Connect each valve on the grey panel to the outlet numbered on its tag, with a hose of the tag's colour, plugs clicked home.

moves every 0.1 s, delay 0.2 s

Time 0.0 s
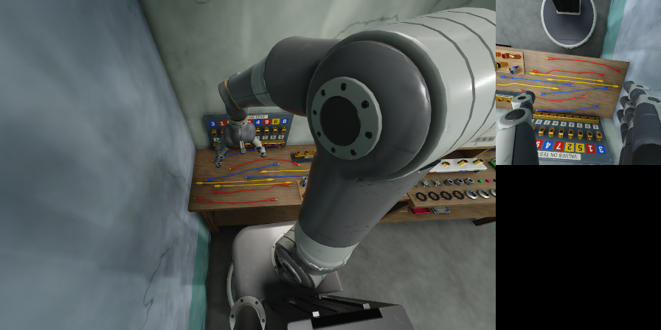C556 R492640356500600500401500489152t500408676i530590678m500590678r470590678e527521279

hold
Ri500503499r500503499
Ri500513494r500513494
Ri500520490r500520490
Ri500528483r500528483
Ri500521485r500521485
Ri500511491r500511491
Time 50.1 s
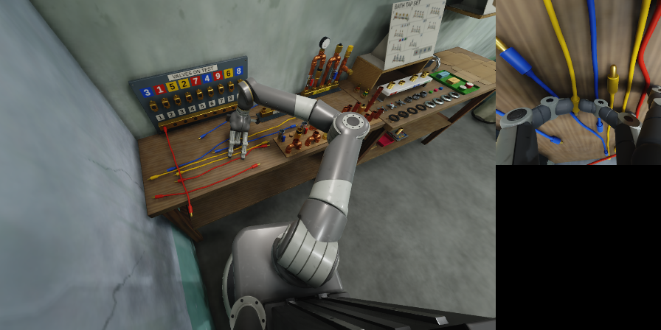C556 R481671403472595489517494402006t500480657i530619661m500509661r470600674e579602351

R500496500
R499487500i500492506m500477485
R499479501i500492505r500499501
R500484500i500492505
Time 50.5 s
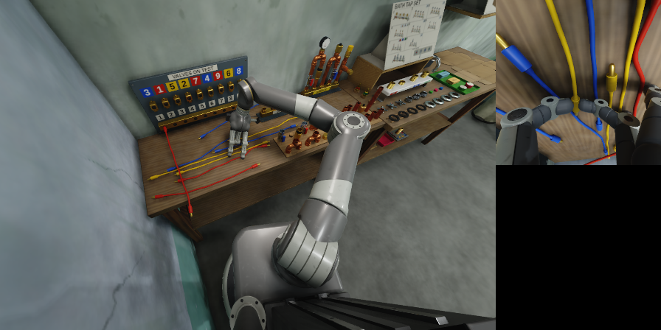C556 R481669403472595489517494402006t500480657i530614665m500509661r470595676e579602350

Ri500492505
R500500500i500492505
Ri500492504
R499497499500501501500i500493504e502505500
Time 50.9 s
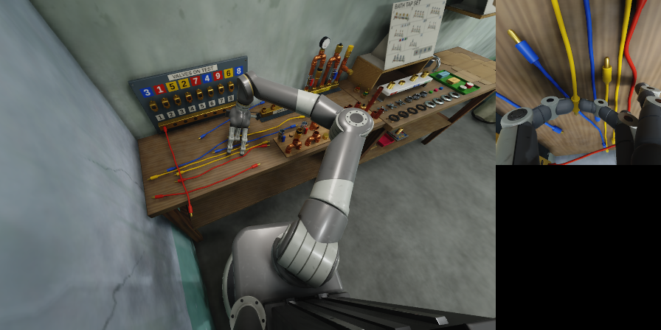C556 R481664403471595490517494402006t500480657i530604671m500509662r470595676e579598350

R493483497499502503500
R486468494498504506500i500496502
R477461489497507509500e502499499
R471462485495509512500e504509500
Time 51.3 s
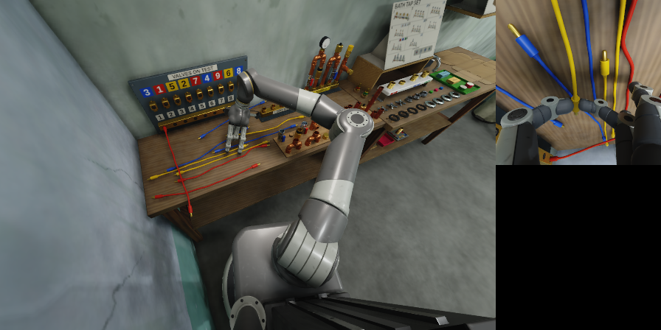C556 R478658402468594489515494401006t500480657i530597676m500509662r470594676e579598349

R469462485495511514500e505513500
R470461485496512514500
R474458487498512511500
R478454488499512508500e501492498
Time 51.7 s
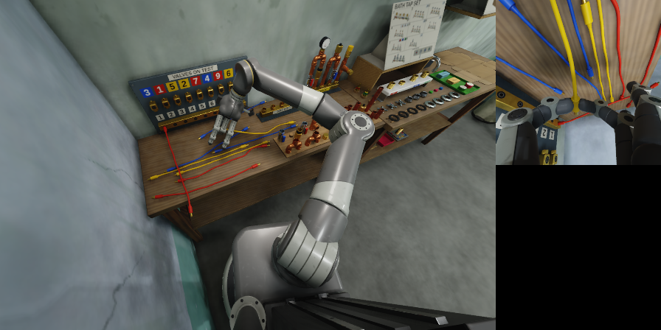C556 R465641396450586490501489401006t500480657i530594677m500509662r470594676e581600349

R481452489500513505500e500487497
R484451491501514504500e497479496
R485451491501514504500e496475495
R485450490501514504500e493473495
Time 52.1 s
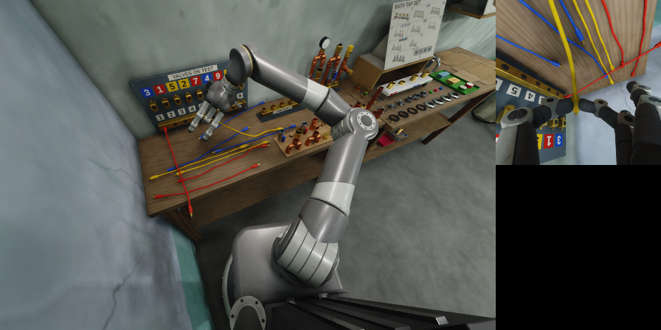C556 R456620391441580501482488402006t500480657i530594677m500509662r470594676e581597348

R484450490501514503500e491471494
R484451490501514503500e488468493
R484450491501514503500e487467492
R485450491502514503500e485465490
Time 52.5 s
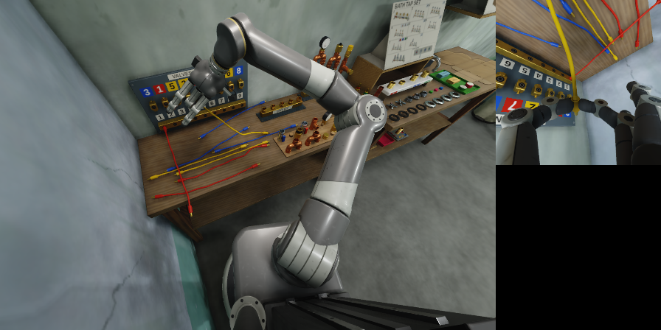C556 R449598387439577515462488408006t500480657i530594677m500509662r470594676e578584346

R485451491502514503500e483464487
R486451489502514503500e482464485
R489453482502514502500e484463481
R494458475501514501500e487463477
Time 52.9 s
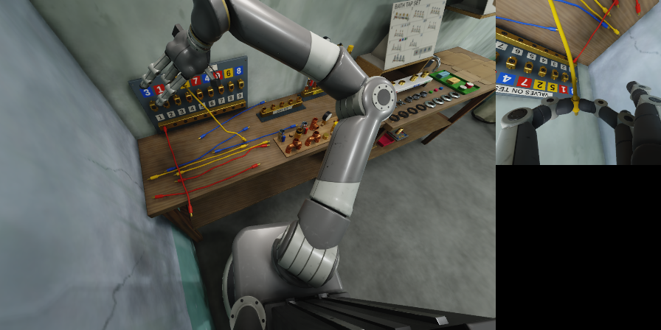C556 R442576383440574530443487419006t500480657i530594677m500509662r470594676e571568341

R499464467501514501500e492466473
R504471460501514500500e496468470
R505482454500514500500e498472470
R505492451500514500500e499476472
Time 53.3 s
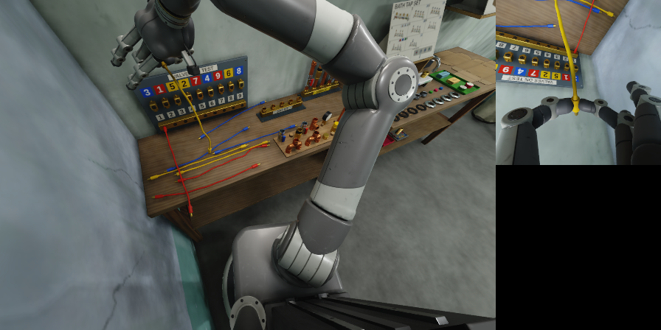C556 R440558371447573544427488433006t500480657i530594677m500509662r470594676e565552331

R506500450500514499500e498478473
R506505450500513499500
R505514458500511500500
R503524470499508500500
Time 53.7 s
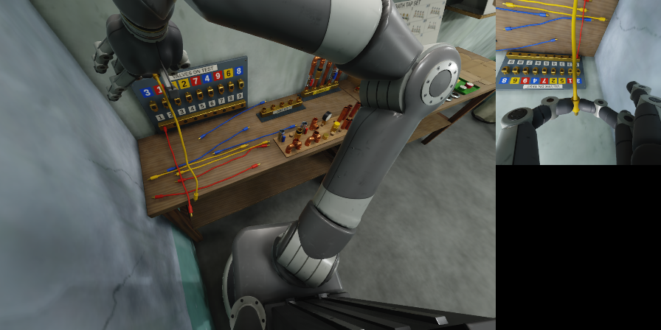C556 R443556350458572555414488450006t500480657i530594677m500509662r470594676e565541319

R501537486499504499500
R499547497499501499500
R499552502
R499552503e502513518
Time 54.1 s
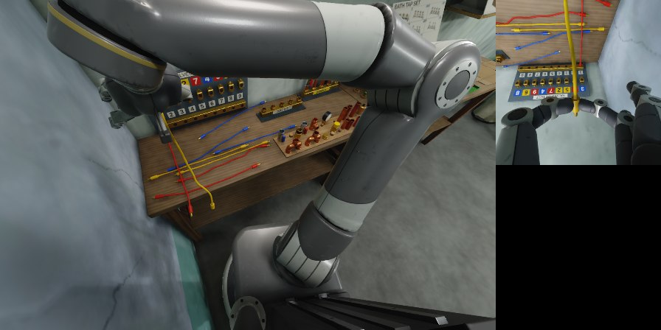C556 R444569339464572559409488459005t500480658i530594677m500509661r470594676e564538314

R499552503e499513518
R499553503
R499553503499500500500
R499552502
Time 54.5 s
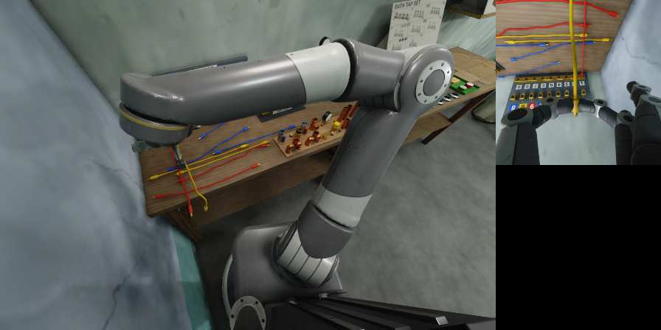C556 R443592340464573559409488460005t500480658i530594677m500509661r470594676e565543320

R499552502499499499500e492509514
R499552503e490509515
R499551505498500500500e488508515
R497550507e486509517
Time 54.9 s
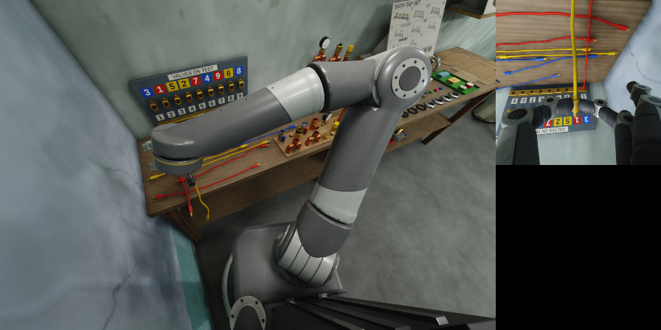C556 R443616341465573558409488459005t500480658i530594677m500509661r470594676e562546326

R493546514495499500500
R489542523492498500500
R486536532490498501500
R484530537489498501500
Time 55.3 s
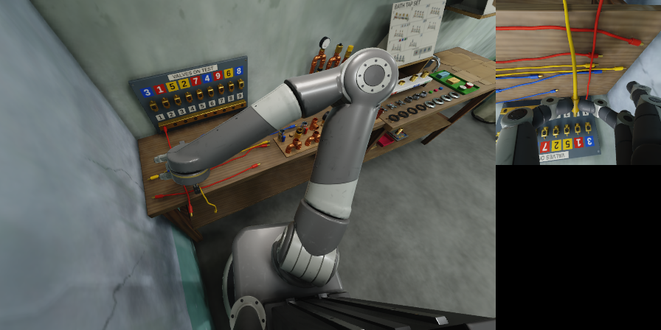C556 R440637346464577554410486460005t500480658i530594677m500509661r470594676e555550333

R481521541490498500500e498533525
R479512546490498500500e495532522
R477506548490498500500e491528519
R477504549490498500500e487527518
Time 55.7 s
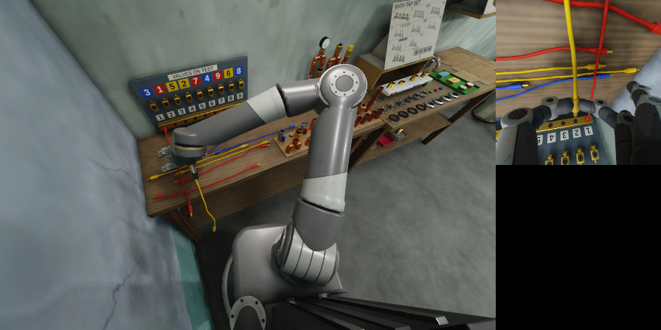C556 R432650362463584540411480460005t500480658i530594677m500509661r470594676e553564345

R477503548489497501500e484530518
R478504548487497501500e480532517
R480506544488497501500e476530515
R482508537491497501500e476525511
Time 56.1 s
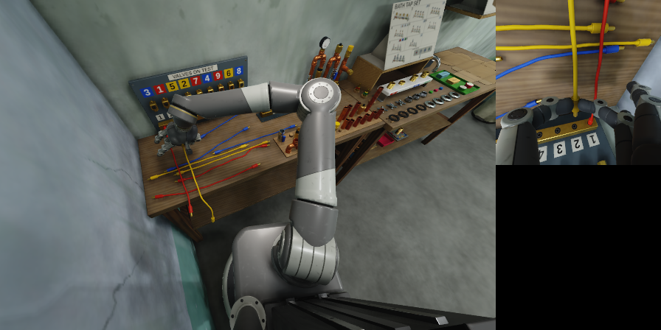C556 R422652384462590523412473460005t500480658i530594677m500509661r470594676e547576353

R488507526495499501500e482517507
R494506515
R498503507
R499501502
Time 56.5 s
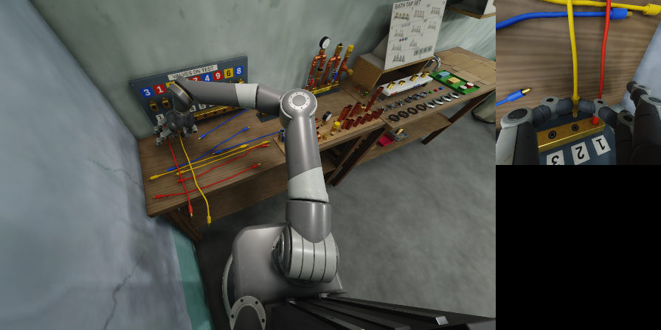C556 R416656397461591510414467462005t500480658i530594677m500509661r470594676e537588358

Rt500514492m500479486
hold
hold
hold
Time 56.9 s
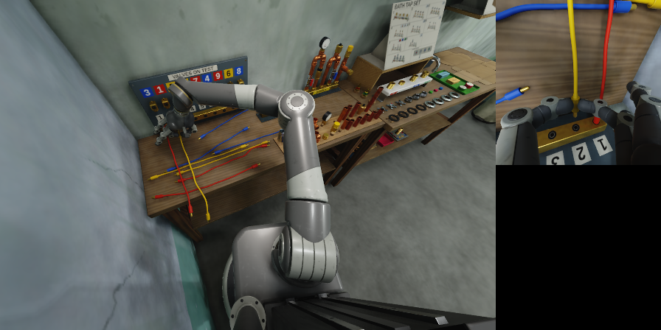C556 R415656399461591511414467462005t500480658i530594677m500509661r470594676e536589359

hold
hold
hold
hold
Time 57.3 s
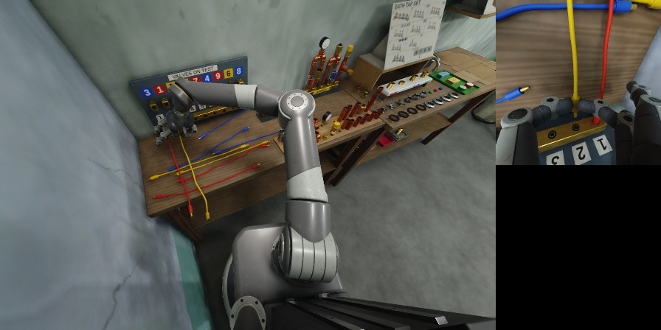C556 R415656399461591511414467462005t500480658i530594677m500509661r470594676e536589358

hold
hold
hold
R507501492502497498500
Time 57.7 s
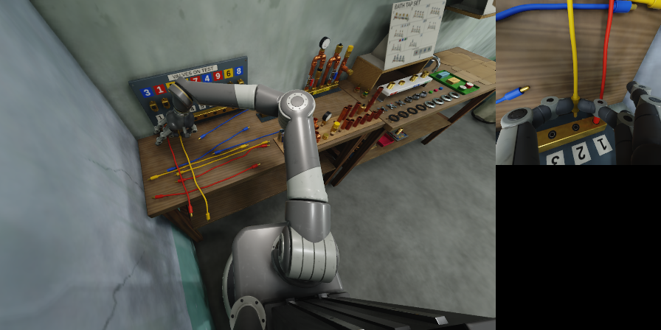C556 R415656399461591511414467462005t500480658i530594677m500509661r470594676e536589358

R514503483503494496500
R520504475504492495500
R522508470505490494500e518489495
R520513470504489494500e514493496
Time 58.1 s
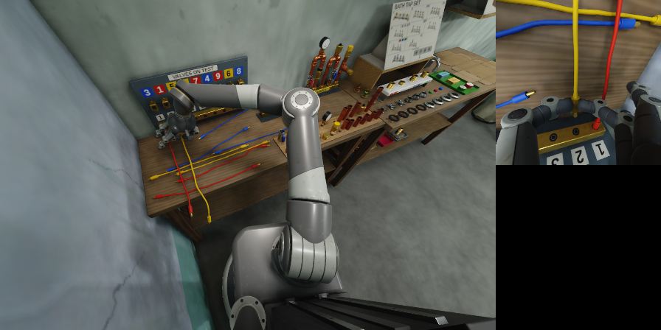C556 R419657394463592512415472455005t500480658i530594677m500509661r470594676e538586358

R516516472502489494500e506497498
R511518476500491494500
R508518482500494496500
R504515490500497498500
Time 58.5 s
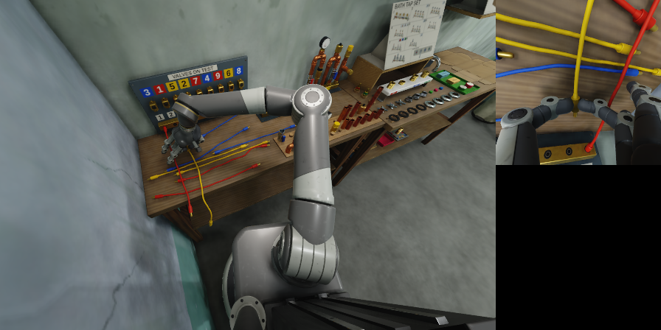C556 R427663381470595512421482441005t500480658i530594677m500509661r470594676e545583356

R502511497
R500506500t500515492m500477484
R500503500500500499500
hold
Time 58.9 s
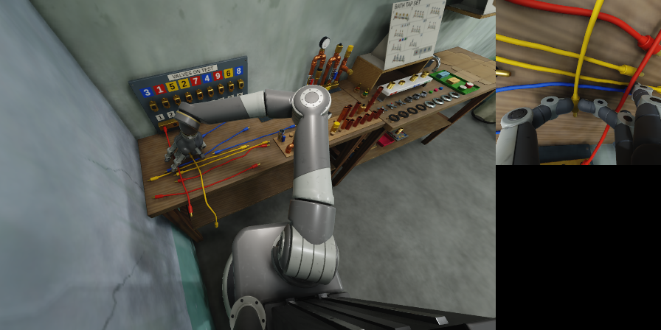C556 R429668377471595510424484438005t500480658i530596676m500509661r470594676e545583356

hold
hold
hold
hold
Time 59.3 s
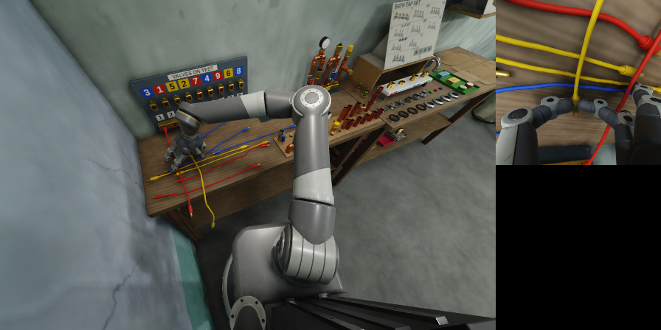C556 R429668377471595510424483438005t500480658i530596676m500509661r470594676e545584356

Rt500512494i500505498m500483488r500507497
Rt500507497i500511495m500495494r500519490
Rt500503499i500520488m500505498r500522486
Rt500502500i500524483m500507499r500520486
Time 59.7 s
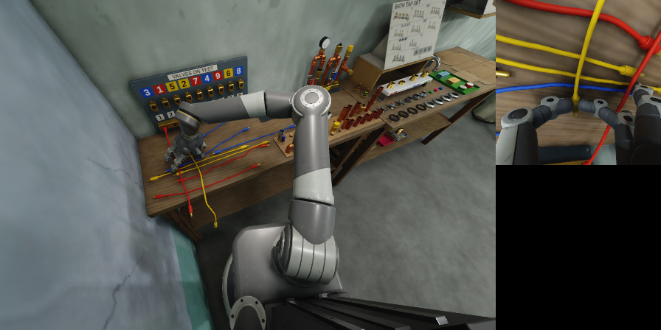C556 R429669377471595509424483438005t500480658i530599675m500509661r470598675e545584356

Ri500518486m500506499r500514489
R500500501501500500500r500509493
R500504500505500497500i500503497m500501500
R500508499509500494500m500499500
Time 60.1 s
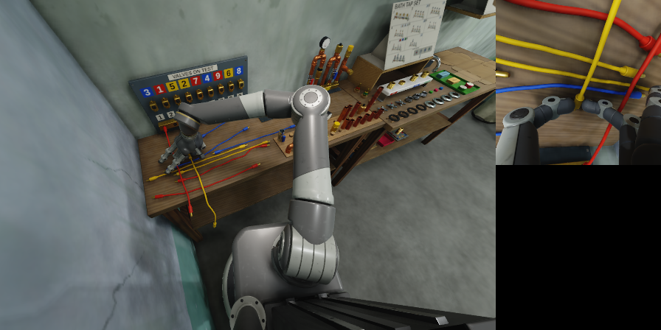C556 R429669377472595510423484438011t500482658i530623658m500516660r470622659e544583356

R499506498507500495500
R500503499503500498500
Rm500499501
Rt500499501
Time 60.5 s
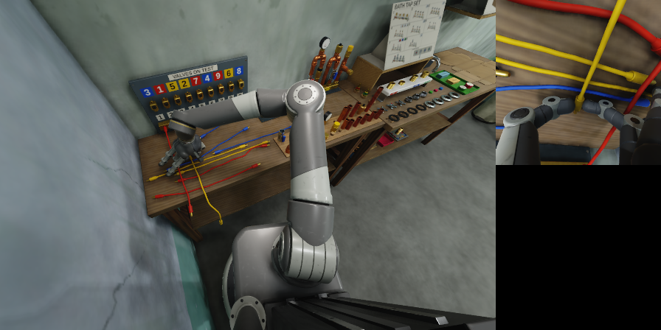C556 R429671377478596519423495436011t500483657i530625657m500516659r470625657e540579355

hold
Rm500499501
hold
Rm500499501
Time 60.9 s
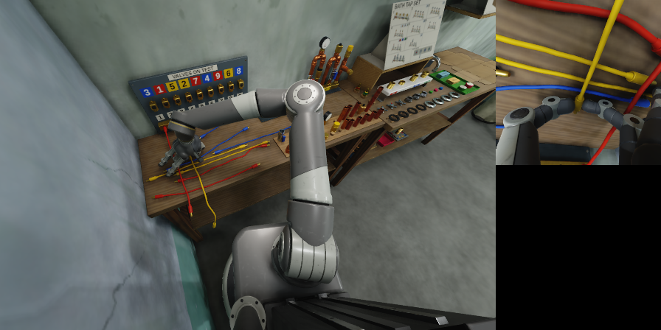C556 R429671377478595520423495436010t500482657i530625657m500516660r470625657e539579355

Rt500502499i500499501m500495498r500499501
Rt500507497i500493506m500488494r500496504
Rt500512494m500481489r500492507
Rt500513493i500492506m500481488r500491507
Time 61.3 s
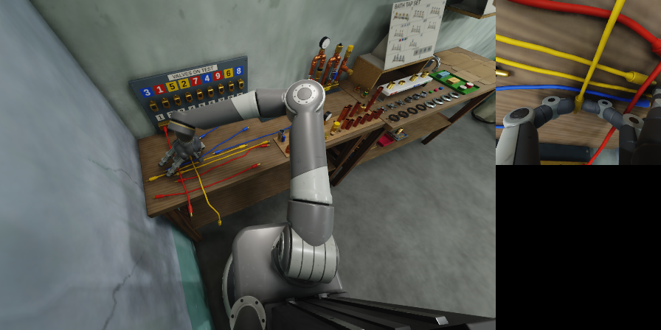C556 R429671377478595520423495436009t500482657i530624657m500515660r470624657e539579355

Ri500492506m500482490r500492507
Rr500492506
R501502501i500492506m500481490r500492505
R501499501t500513493r500492505
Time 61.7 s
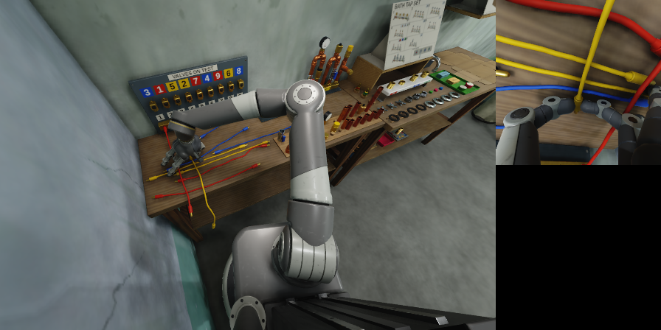C556 R429671377478596519423495436007t500483658i530620660m500513659r470614666e539579355

R501494502500501500500r500494504
R499488504500501501500t500514492i500492506m500481489r500493504e503498499
R497483507498502503500i500492505e505501500
R494480515496505506500i500492505r500497502e506505502
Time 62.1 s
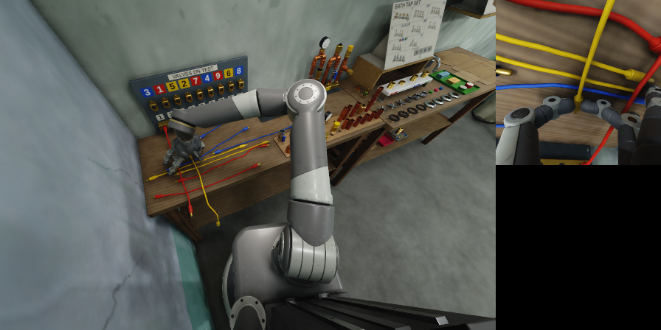C556 R429669377477596519422494437007t500483658i530615665m500513659r470606671e540578355

R490480523494508508500i500492505r500497501e505510504
R487483527493510509500i500492505e501515506
R483486529493510509500i500492505r500499500
R480490529494509507500i500491504r500497501
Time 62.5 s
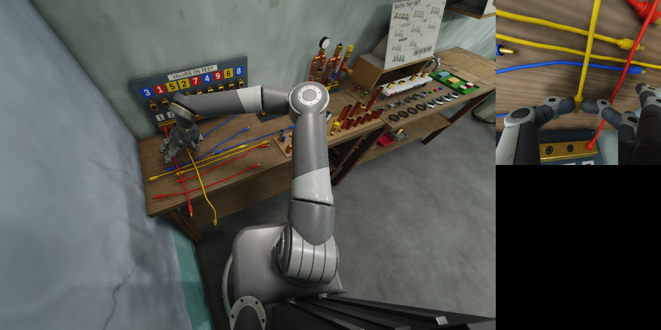C556 R425660385470594515418483445007t500483658i530605671m500513659r470600674e542580355

R480493526495508506500r500496502
R485496518497506505500
R491498512498504503500
R496499505
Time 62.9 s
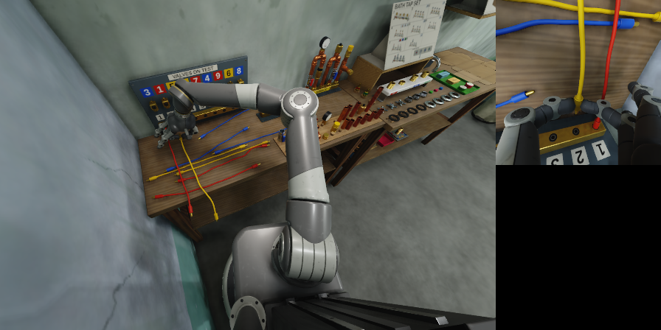C556 R417656396462592511414470459007t500483658i530595676m500513659r470596676e538586358

hold
R500499500501500501500
hold
hold
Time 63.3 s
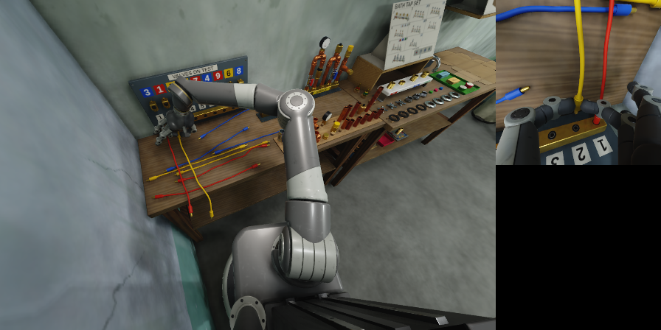C556 R415656399461591510414468461007t500483658i530595676m500513659r470595676e535588358

hold
hold
hold
hold
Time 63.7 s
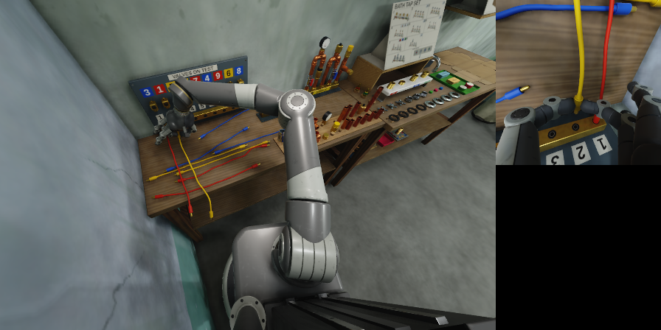C556 R415656399460591511414467461007t500483658i530595676m500513659r470595676e536588358

hold
hold
hold
hold
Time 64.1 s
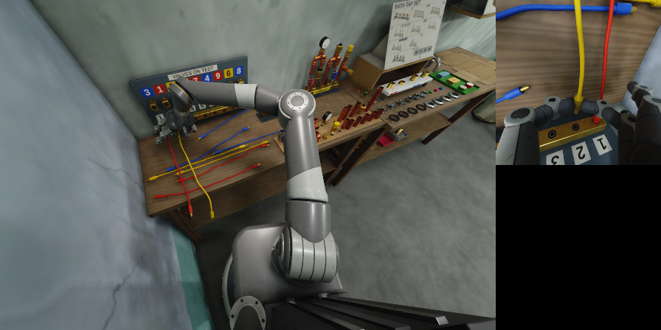C556 R415656399460591511414467461007t500483658i530595676m500513659r470595676e536588358

R497501507501498500500
R493502515503497501500e492509503
R490503521503497501500
R490503522503497501500
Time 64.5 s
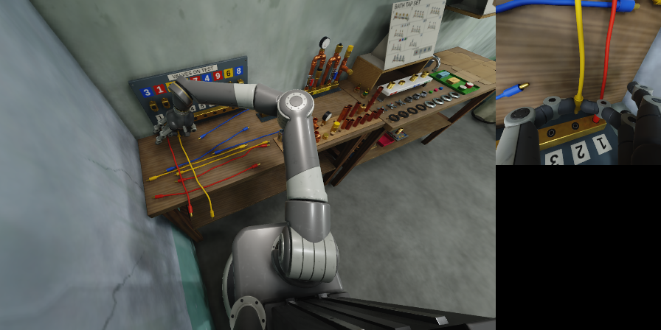C556 R414656401460591511415468459007t500483658i530595676m500513659r470595676e535588359

R491501519502498501500
R493500515501499501500
R495500511
R496500509
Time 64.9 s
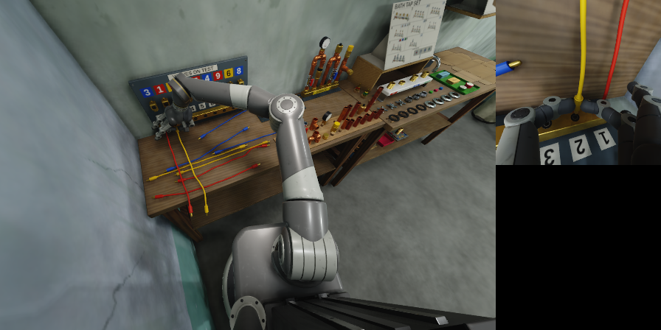C556 R410657410458590512417468455007t500483658i530595676m500513659r470595676e529592359

R497499508
R498499507
R498499506
R498499507
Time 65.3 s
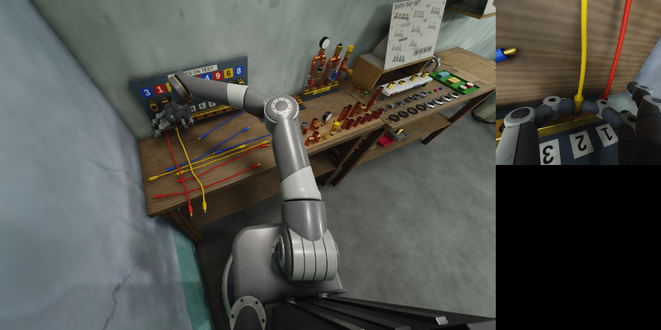C556 R408657413458590512417468455007t500483658i530595676m500513659r470595676e525593360

hold
R499499503
hold
hold
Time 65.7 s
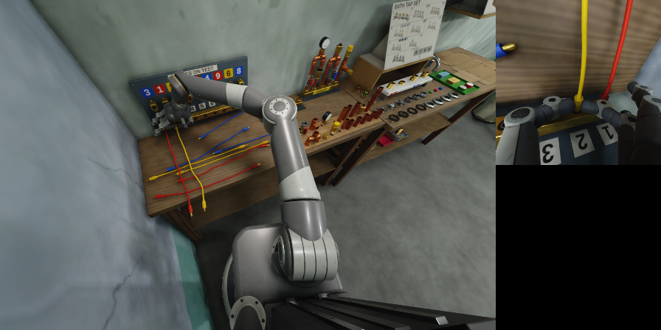C556 R408657414458590512417468455007t500483658i530595676m500513659r470595676e524594360

hold
R500499501t500507496m500489495
R500500500t500499500m500499500
R501502498501503503500t500498500m500501500
R502504497502506506500t500497500m500503500e521507503
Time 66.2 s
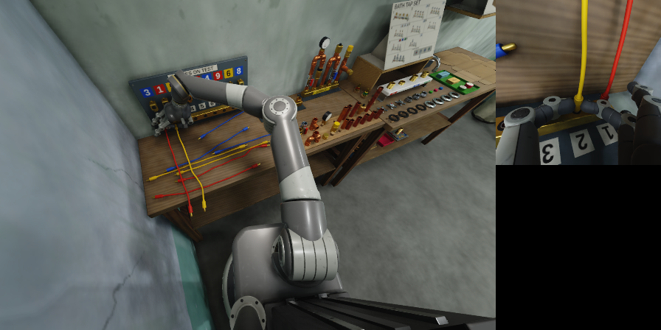C556 R408657414458590513417468455007t500483658i530595676m500513659r470595676e524594359

R502504496502507507500t500497500m500504500
R502504495501506507500t500497500i500502499r500502499
R501503495501503505500m500502500
R501501498500501502500
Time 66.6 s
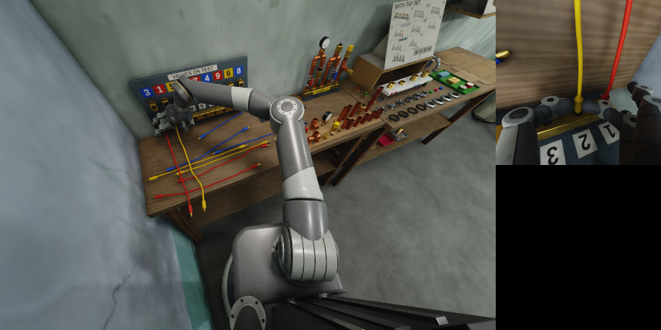C556 R408658413453586518416463460013t500480658i530595676m500516659r470595676e531595360

R500500500
hold
Rt500506500i500528482m500496501r500528481
hold
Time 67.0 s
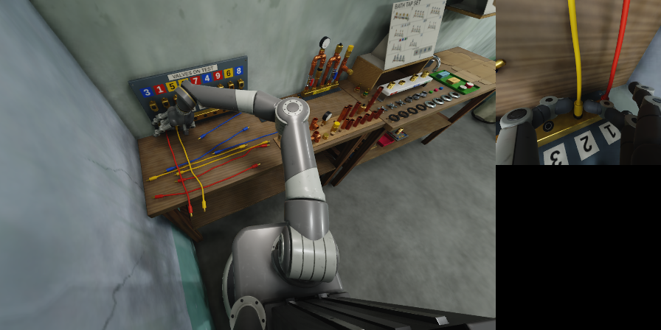C556 R409659412450584520417459462016t500478658i530597675m500518660r470597676e534596360

Rm500495500
Rt500501499m500496498r500507494
Rt500506495i500497503m500489493r500497503
Rt500510493i500492506m500482489r500493506
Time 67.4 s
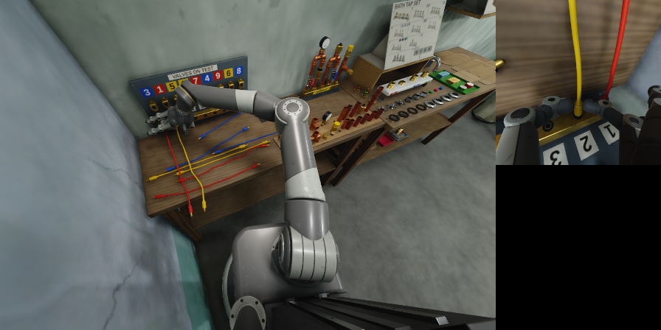C556 R408659412450584520417459462011t500482659i530622659m500516661r470622659e534596360

Rt500512493m500480488r500492506
Ri500492506r500492506
Rt500512494i500492505r500492506
R500499501i500492505r500492505
